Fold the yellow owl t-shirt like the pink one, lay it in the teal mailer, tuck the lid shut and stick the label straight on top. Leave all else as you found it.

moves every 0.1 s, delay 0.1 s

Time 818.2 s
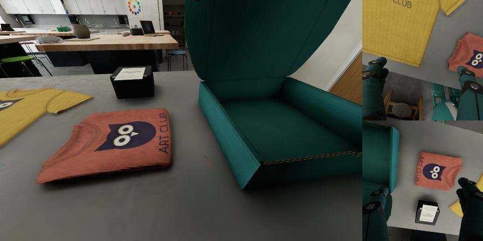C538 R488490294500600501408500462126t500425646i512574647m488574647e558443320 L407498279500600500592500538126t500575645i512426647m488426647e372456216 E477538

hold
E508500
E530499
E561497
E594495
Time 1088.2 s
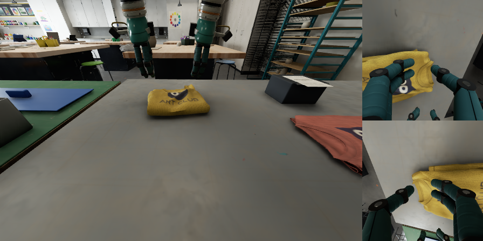C535 R514524368486597522501522402031t500475645i512523647m488524646e565449297 L473524363507597522497478598030t500524645i512477647m488477647e422450295 E500535

R502498498 L499499497499500500500
hold
hold
R500500492500499499500t500496500i500504500m500504500 L502500492t500504500i500496500m500496500
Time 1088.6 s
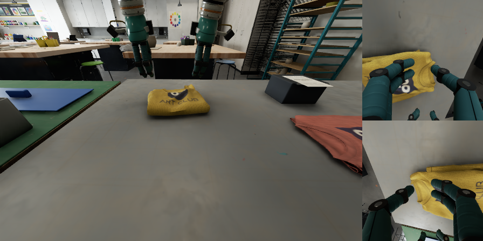C535 R515524367486597522501522402031t500475645i512523647m488524646e566448296 L472524362507598521497479598030t500524645i512477647m488477647e421449295 E500535

R500500483500498498500t500492500i500507500m500507500 L505500483501499500500t500508500i500492500m500492500
R501500474501498497500t500493500i500507500m500507500 L507500474502497500500
R501501467502498496500 L509501467501496500500e491484494
R501502464502498496500e510475492 L510502465501495500500
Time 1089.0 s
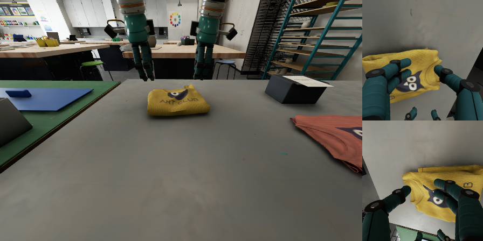C535 R515524356490597523505524403045t500468646i512530647m488530647e571441294 L475524352506597523494477597045t500531646i512470647m488470647e417444293 E500535

R500503463502497496500 L510502465502495499500
R500504464502498496500 L509504464502496499500
R500506465501498497500 L508507465
R500512467e500489496 L508513467500499500500
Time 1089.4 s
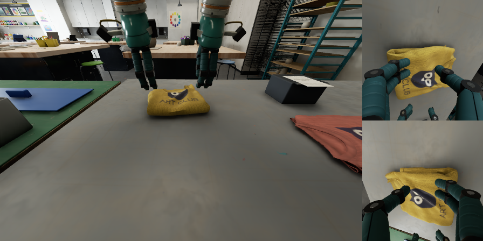C535 R515526343494596526509527404046t500468646i512531647m488531647e573434292 L479525338506596526488475596046t500532646i512469647m488469647e415440291 E500535

R500518470e497496499 L507517471
R499517477 L506517477
R500514484 L504514484
R500507492 L502508492
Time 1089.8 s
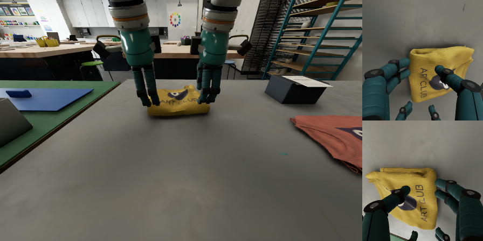C535 R515532331495596526510527404046t500468646i512531647m488531647e573431291 L482532327505596526488475596046t500532646i512469647m488469647e415441291 E500535

hold
hold
hold
R499506498 L501506498
R499512495 L501512496
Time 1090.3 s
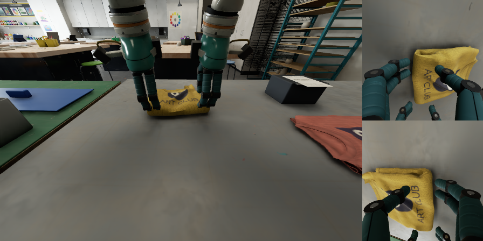C535 R515534330495596526510526404046t500468646i512531647m488531647e573432291 L482534325505596526488475596046t500532646i512469647m488469647e416443292 E500535

R500515495 L501515496
R500515498 L501514498
R500515499 L500515499
R500513500 L500514500
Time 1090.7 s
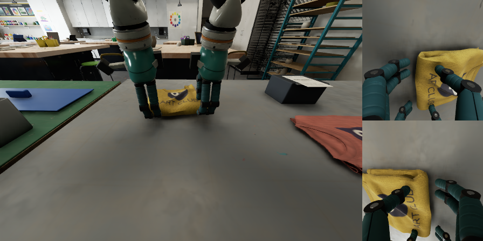C535 R515539328495596526510526404046t500468646i512531647m488531647e572435293 L482539324505596526488475596046t500532646i512469647m488469647e417446293 E500535

R500508500 L500509500
L500503500
hold
hold
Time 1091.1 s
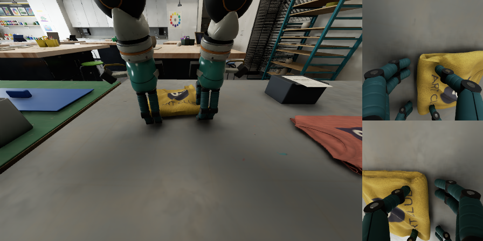C535 R515543328495596526510526404045t500468646i512530646m488531646e571438294 L482543324505596526488475596046t500532646i512470646m488469647e417449294 E500535

R500502501t500505500i500496500m500495500 L500501501t500495500i500504500m500505500
R500501502 L500501502
R500501503t500505500i500496500 L500501503t500495500i500504500m500505500
R500501503t500505500i500496500m500495500 L500500503t500495500i500504500m500505500
R500500502t500505500i500496500m500496500 L500500502t500495500i500504501m500505500e502497500
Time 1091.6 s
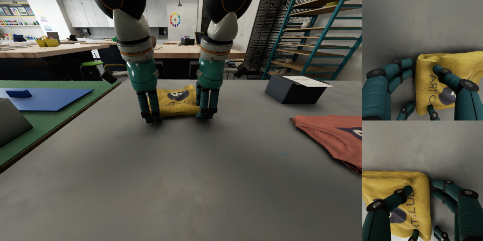C535 R515543329495597526510526404035t500473646i512525646m488525646e571438294 L482543325505596526488475596035t500527646i512474646m488474647e417449294 E500535

R500500502t500505500m500496500 L500500502t500495500i500504500m500505500
R499500503t500505500i500496500m500496500 L500500503t500495500i500504500m500505500
R499501503t500505500i500496500m500496500 Lt500495500i500505500m500505500
R500500502t500505500m500496500 L499500502t500495500i500505500m500505500
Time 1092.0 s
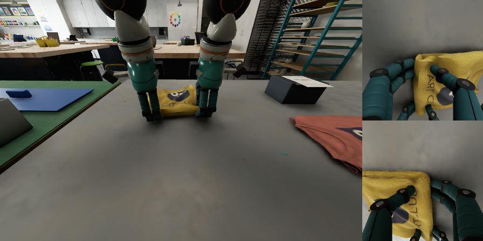C535 R515543330495596526510526404026t500478646i512522646m488521646e571438294 L482543326505596526488475596026t500522646i512478646m488479647e418448294 E500535

R500500502t500505500i500496501m500496501 L499500503t500495500i500505500m500505500
R500500503t500506500i500496501m500496501e496498500 Lt500494500i500505500m500505500
Rt500506500i500496500m500495500e496498500 L500500502t500494500i500505500m500505500
R500500502t500506499i500494499m500493499 L500500502t500494500i500505500m500505500
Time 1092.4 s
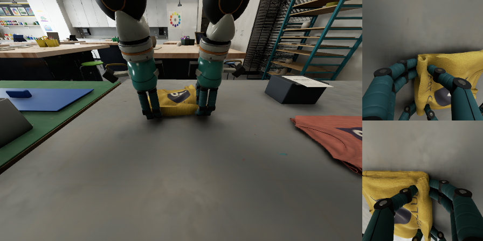C535 R515543331495596526510526404018t500483646i512518647m488518647e570438294 L482543327505596526488475596015t500516646i512484647m488485647e418448294 E500535

R500500503t500507499i500494499m500493499 L500501503t500494500i500505500m500506500
Rt500507499m500493499 L500501502t500493500i500505500m500506500
R500501501i500495500m500494500 Lt500493499i500506500m500506500
Rt500501499i500495500m500494499 Lt500497498i500507499m500507499
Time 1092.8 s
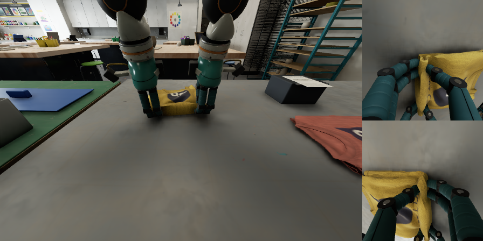C535 R514543332495596526510526404009t500488646i512514647m488513647e570438294 L482543327505596526488475596008t500512647i512487648m488488648e418448294 E500535

Ri500494500m500493499 Lt500498498i500507499m500508499
Ri500493499m500493499 Li500508499m500509499
Ri500493499m500493499 Li500507499m500508499
Rt500502499i500493499m500493499 Li500508499m500508499
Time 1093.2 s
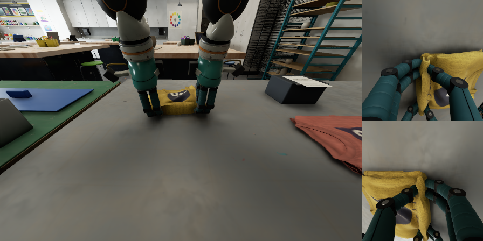C535 R515543332495596526510526404008t500485646i512511647m488510648e570438294 L482543327505596526488475596006t500515647i512491648m488492648e418448294 E500535

Ri500493499m500492499 Lt500496499i500508499m500504498
Ri500493499m500492499 Lt500489495i500508496m500510495
Rt500503499i500492499 Lt500477490i500516492m500518491
Rt500504498i500496498m500495498 Lt500468482i500523486m500525486
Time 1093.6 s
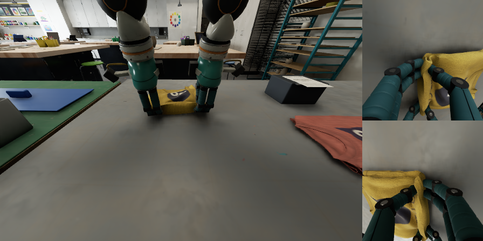C535 R515543332495596526510526404006t500483647i512507648m488506648e570438294 L482543327505596526488475596003t500515647i512495647m488495648e418448294 E500535

Rt500516493i500488494m500487493 Lt500468482i500523487m500526486
Rt500527487i500481489m500480489 Lm500525486
Rt500532483i500477487m500476486
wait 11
R500496500502500500500 L500495500502500500500
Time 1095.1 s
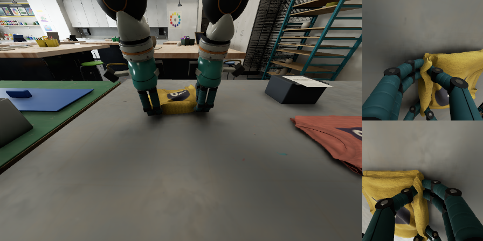C535 R514543332495596526510526404003t500485646i512505647m488504647e570438294 L482543327505596526488475596001t500513646i512495647m488496647e418448294 E500535

R500490501504501500500 L500489501504500500500
R500482501506501500500 L500482502506499500500
R500478501508501500500 L500477502508499500500
R500476502508501500500 L500475502508500500500
